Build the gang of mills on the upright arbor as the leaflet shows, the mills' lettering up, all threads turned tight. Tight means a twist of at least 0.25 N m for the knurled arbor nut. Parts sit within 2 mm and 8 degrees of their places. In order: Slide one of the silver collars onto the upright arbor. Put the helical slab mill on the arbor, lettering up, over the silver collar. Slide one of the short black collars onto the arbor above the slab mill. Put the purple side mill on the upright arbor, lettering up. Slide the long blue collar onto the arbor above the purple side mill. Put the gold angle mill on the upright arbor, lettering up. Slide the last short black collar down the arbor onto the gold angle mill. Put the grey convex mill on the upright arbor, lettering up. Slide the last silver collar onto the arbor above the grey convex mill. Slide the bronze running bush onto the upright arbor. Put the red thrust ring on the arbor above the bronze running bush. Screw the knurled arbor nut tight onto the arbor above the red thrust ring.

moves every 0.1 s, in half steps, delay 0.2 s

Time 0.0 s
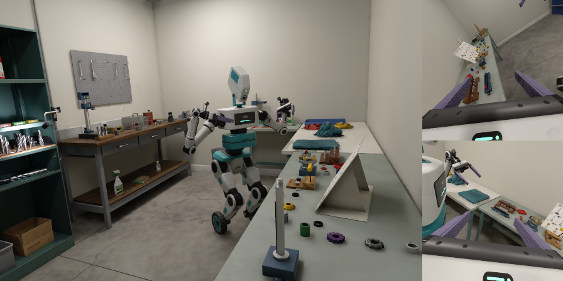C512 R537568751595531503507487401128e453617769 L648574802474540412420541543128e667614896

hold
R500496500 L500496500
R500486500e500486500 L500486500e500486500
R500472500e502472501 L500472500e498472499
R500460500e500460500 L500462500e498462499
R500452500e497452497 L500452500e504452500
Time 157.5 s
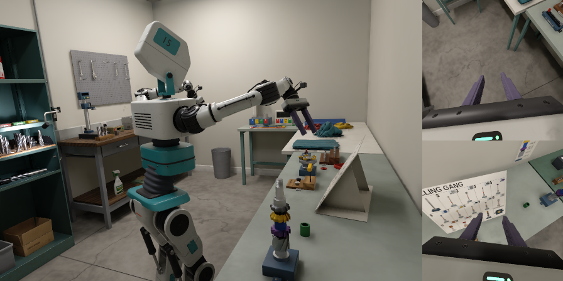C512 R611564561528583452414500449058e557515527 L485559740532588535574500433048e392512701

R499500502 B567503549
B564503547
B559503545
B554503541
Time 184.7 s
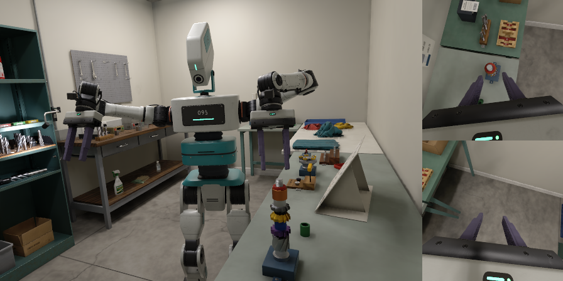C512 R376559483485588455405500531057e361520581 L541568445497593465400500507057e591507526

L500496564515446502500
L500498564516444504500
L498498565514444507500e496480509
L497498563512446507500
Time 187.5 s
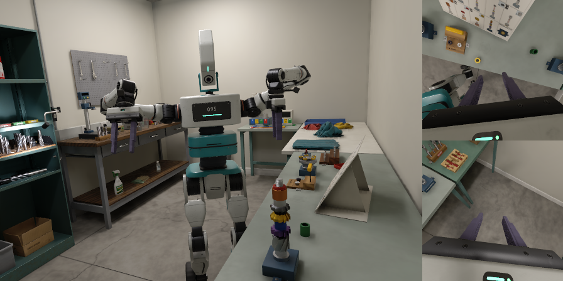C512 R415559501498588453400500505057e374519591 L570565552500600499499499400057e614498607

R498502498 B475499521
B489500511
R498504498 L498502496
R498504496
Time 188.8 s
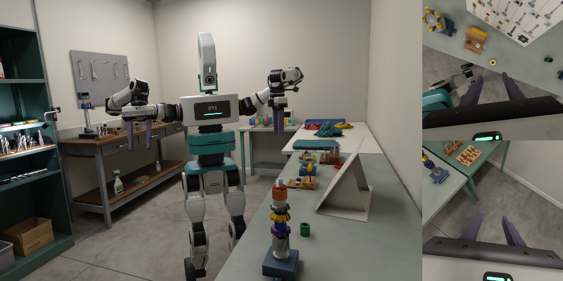C512 R426559509502588453400500496057e379520597 L576566572500600499508499400057e616498637

L500586498500508500500
L500594496500510500500e514546479
L501596492500508500500e513550477
L499598492500508500500e507542477
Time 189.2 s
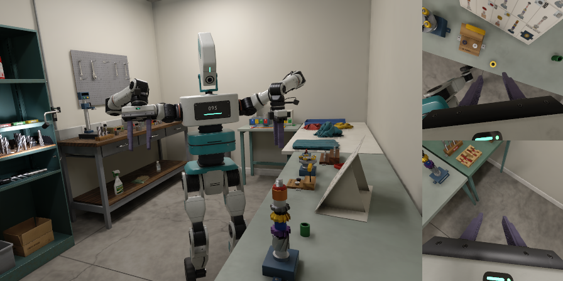C512 R426559509502588453400500496057e379520597 L577583572501600500502500400057e618503634

L499598494498510500500e506546479
L498598498498510500500e508556481
L500596504500508502500e504550482
L499590506500506502500
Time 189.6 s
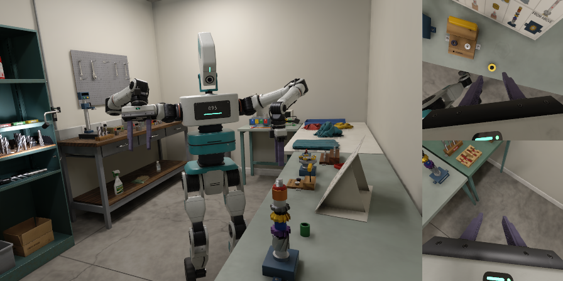C512 R426560509502588453400500496057e379519597 L576605571501600500495500400057e619514628

L497582506498506500500e502544486
L498566504498504500500e503546490
L500548502
L500524500
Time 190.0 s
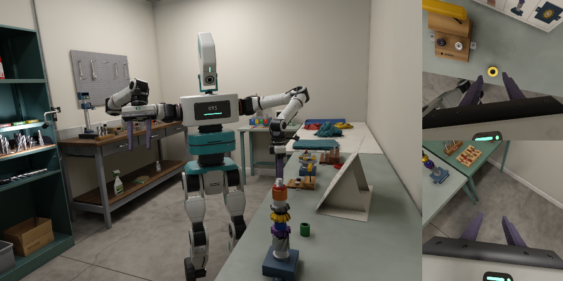C512 R426559509502588453400500496057e379520597 L576624572500600500490500400057e620524624

L500506500
hold
hold
L500520500
L500542500
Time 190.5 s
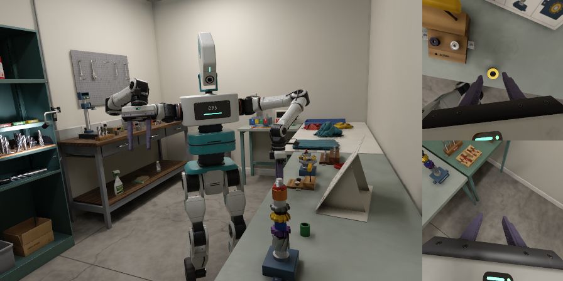C512 R426560509502588453400500496057e379519597 L576629572500600500490500400057e620528624

L500544500
L500536500
L500530500
L500528500
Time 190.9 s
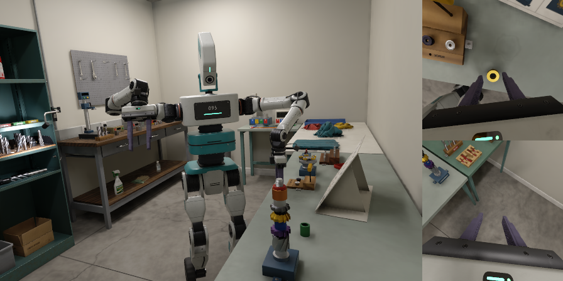C512 R426560509502588453400500496057e379519597 L576635572500600500490500400057e619532622

L500516500
hold
hold
L500500500500502500460
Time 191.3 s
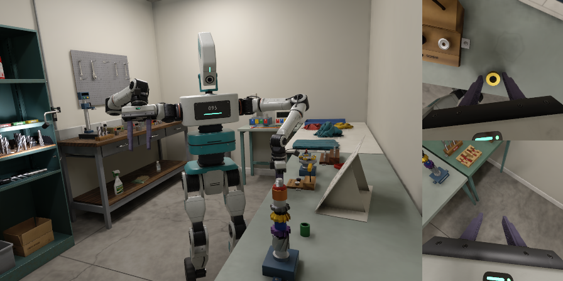C512 R426560509502588453400500496057e379519597 L576641572500600500490500400057e618534620

L500500498500502500460
L500500500500500500460
L500500500500498500460
L500500500500500500490
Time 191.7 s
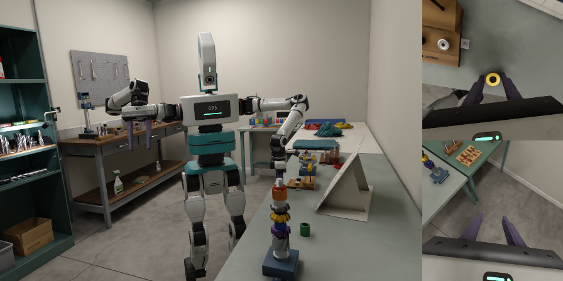C512 R426560509502588453400500496057e379519597 L576641572500600500489500401039e618534620

L500500500500500500490
L500496500500500500490
L500474500
L502446496500498500500
L510422485500490500500
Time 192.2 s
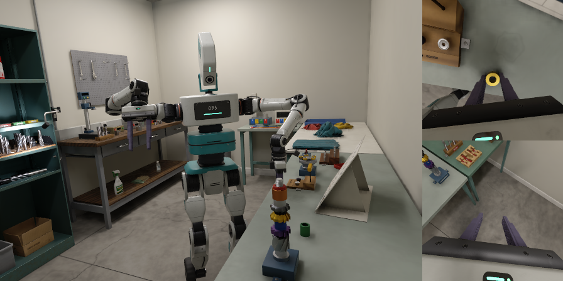C512 R426560509502588453400500496057e379519597 L576641572500600500490500401039e618534621

L517408472500482500500e503456512
L522402464502478500500
L524402462502476500500
L524402462500476500500
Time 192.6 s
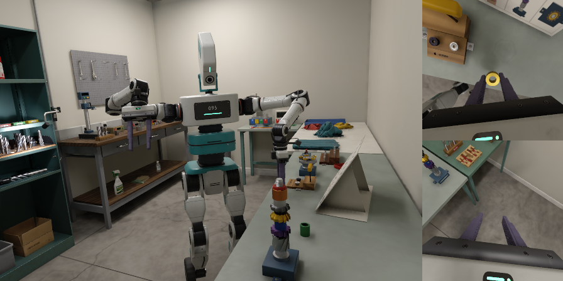C512 R426560509502588453400500496057e379520597 L578625569500600499497499400039e620527624

L526404463500476498500
L524404460500476498500
L524404460500474500500
L524402462500474500500
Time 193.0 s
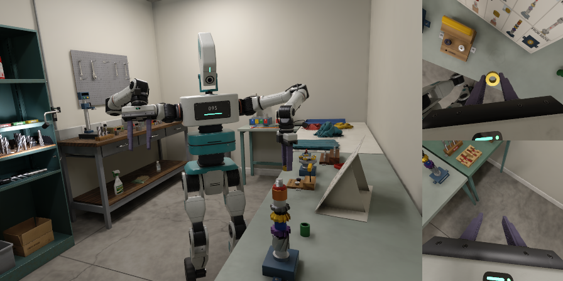C512 R426559509502588453400500496057e379520597 L584603561500600500515500401039e619520625

L524402462498476500500e475460485
L524408462500478498500
L522414466500478498500
L517432474498482500500
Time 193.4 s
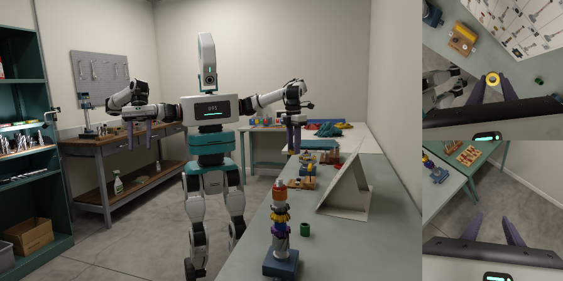C512 R426559509502588453400500496057e379520597 L589582552500600500534500406039e615512623

L512450481498488500500
L507474489
hold
hold
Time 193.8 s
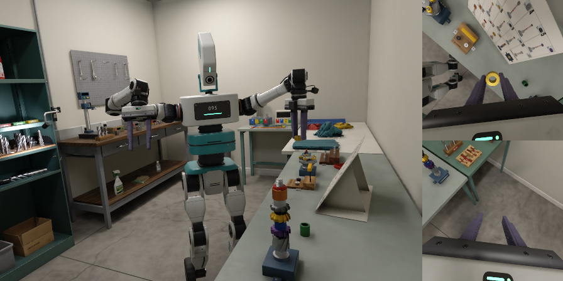C512 R426559509502588453400500496057e379520597 L593567546500600500546500411039e609507619

hold
L502500502
hold
B503500498
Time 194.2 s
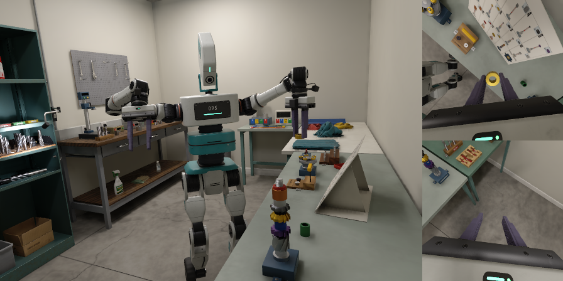C512 R426560509502588453400500496057e379520597 L593566545500600500547500412039e609507619

B511500493
B521500485
B532499477
L499502494 B542499470
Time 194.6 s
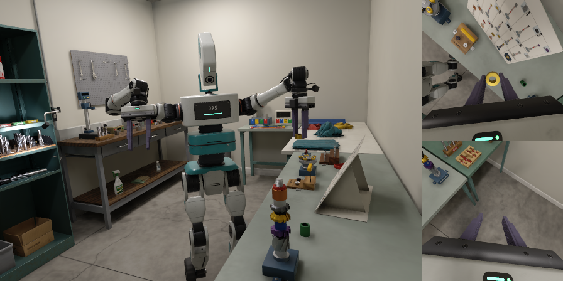C512 R425559508501588453400500497057e379520596 L592565543500600499546499411039e609507616

R498502498 B551498464
R498502498 B557498459
L498500498 B562498456
R498502500 B565497454
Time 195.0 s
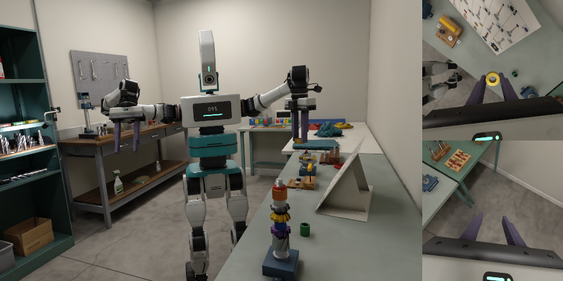C512 R414559498497588453400500506057e375520589 L583566517500600499538499407039e606507589

B566497453
B564497454
B561497456
R500498502 B556498460
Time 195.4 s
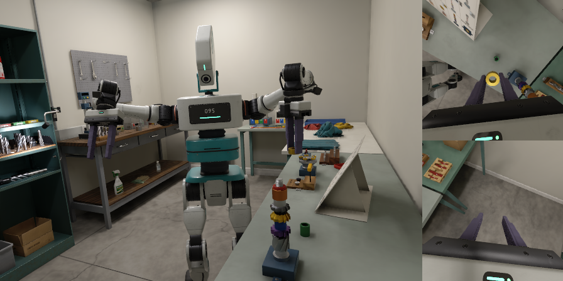C512 R394560482491588454402500520057e368520578 L564566478500600500525500403039e597507545

B549499465
B541499471
B531499477
R501498502 L501498504 B521499484
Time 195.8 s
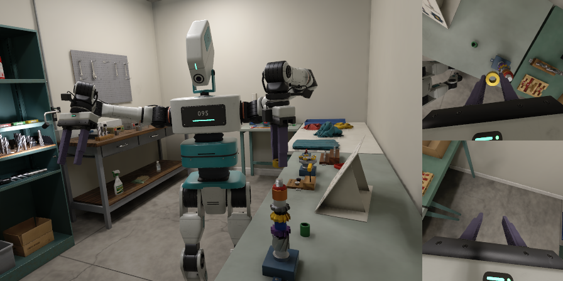C512 R374560471485588456405500532057e361520570 L543566445500600500512500401039e584507509

R502498501 L504498505 B510500493
hold
hold
hold
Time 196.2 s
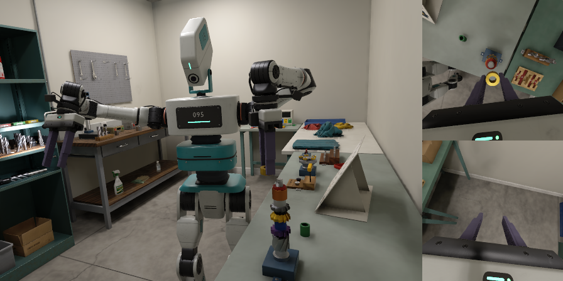C512 R366560467483588456407500536057e358520567 L533566433500600500507500400039e577507494

L497498499
hold
hold
hold
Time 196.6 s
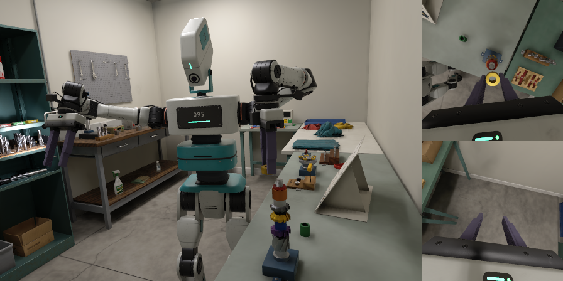C512 R367560467483588456407500536057e358520567 L534566434500600500507500400039e578507495

hold
L519506500
L538512501
L536514501
L524514503
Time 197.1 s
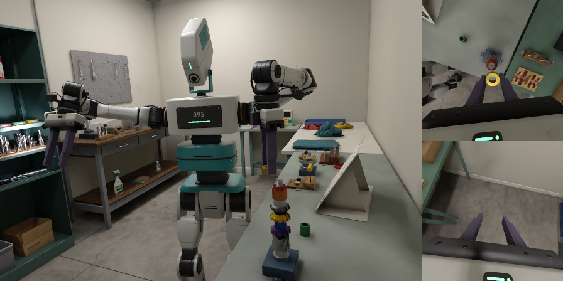C512 R366560467483588456407500536057e358520567 L535566434500600499507499400039e579507495

L511514501
L502514499
L500514500
L501512502
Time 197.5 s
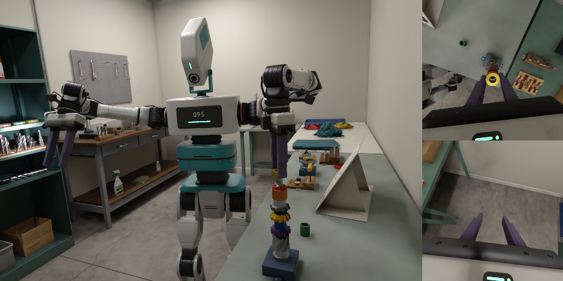C512 R366560467483588456407500536057e358520567 L541569434500600499507499400039e583509496

L500512500
L500512500
L500510500
L500508500
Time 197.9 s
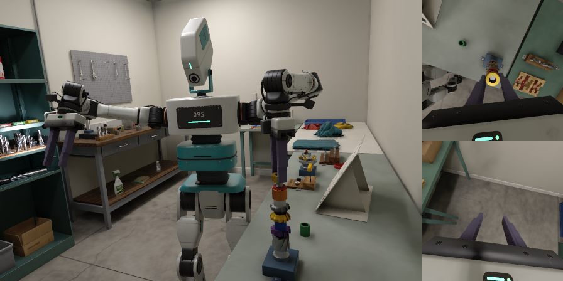C512 R367560467483588456407500536057e358520567 L541573434500600500507500400039e584510496

L500506500
hold
hold
L497502499500544500500
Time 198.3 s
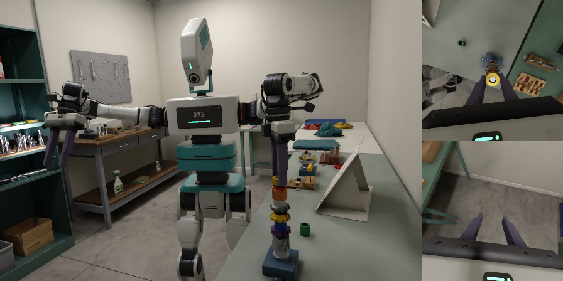C512 R367559467483588456407500536057e358520567 L541574434500600500507500400039e584511496

L497502499500588500500
L498502501500604500500
L498502501500606500500
L498502501500606500500e499504498
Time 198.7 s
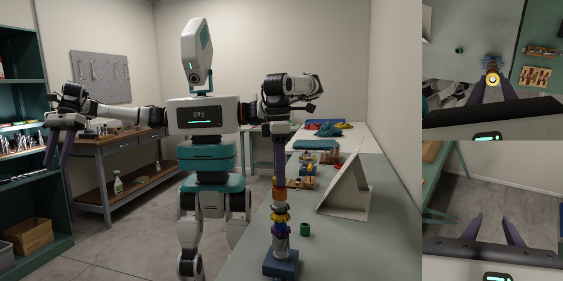C512 R367559467483588456407500536057e358520567 L541574434500600500476500403039e584512496

L498502501500606500500
L500502500499606498500
L500502500499604498500
L501502502499604498500
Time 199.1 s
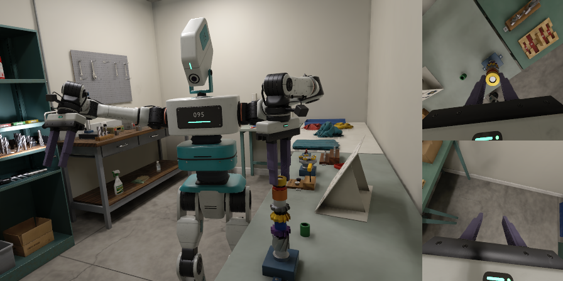C512 R366560467483588456407500536057e358520567 L541575434500600500413499450039e585513495

L501502502499606498500
L501502502499606498500e502504499
L501502502499604498500
L503502501499604498500
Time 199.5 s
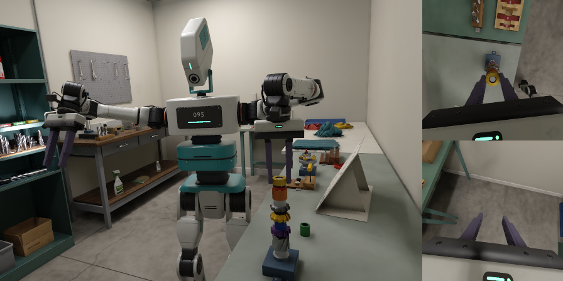C512 R366560467483588456407500536057e358520567 L541575434500600500404500527039e585516495

L503502501499606498500
L503502501499606498500
L502502499499604498500e503502503
L502502499497604499500
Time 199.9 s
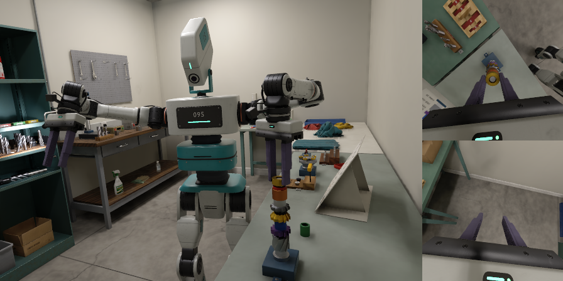C512 R366560467483588456407500536057e358520567 L541575434499600500452500588039e585517494

L502502499497604499500
L502502499497604499500
L502502499497606499500
L502502499498606501500e503500501
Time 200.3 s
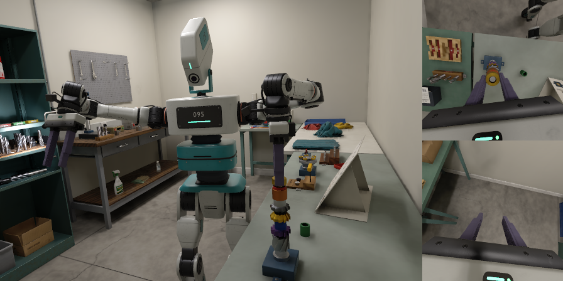C512 R366560467483588456407500536057e358520567 L541575434500600500529500596039e585518494

L501502497498604501500
L501502497498604501500
L501502497498606501500
L501502497498606501500
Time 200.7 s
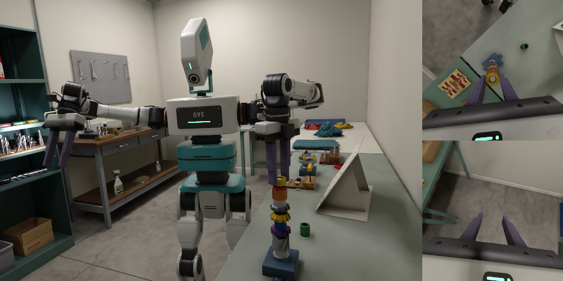C512 R366560467483588456407500536057e358520567 L541575435500600500589500546039e585519494

L501502497498598501511
L501502497498560501500
hold
hold
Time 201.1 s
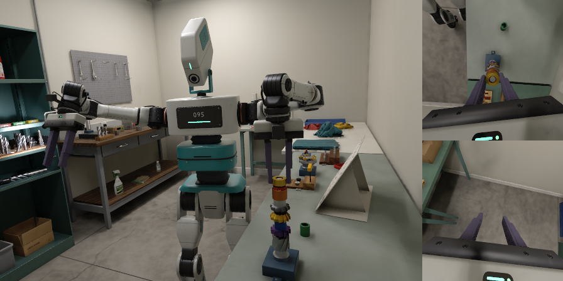C512 R366559467483588456407500536057e358520567 L541575435500600500595500470039e585520494

hold
hold
L498500501500494500500
L498500501500456500500e498492501
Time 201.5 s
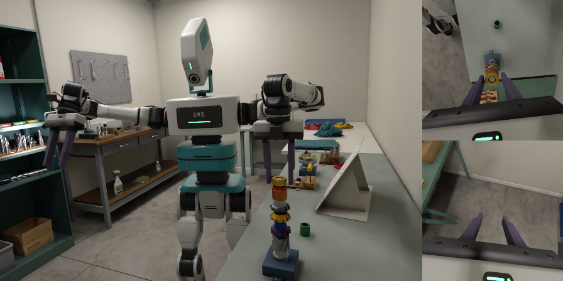C512 R367560467483588456407500536057e358520566 L541575434500600500593500462050e586521494

L500500500500414500500
L500498500500396500500
L500500500501392502500
L500500500501392502500
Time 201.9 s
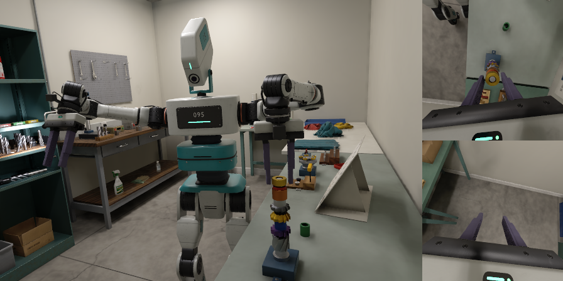C512 R367560467483588456407500536057e358520566 L541575434500600500600500494050e585520494

L500500500500392500500e498490501
L500500500500392500500
L500500500498394501500
L500500500500394500500
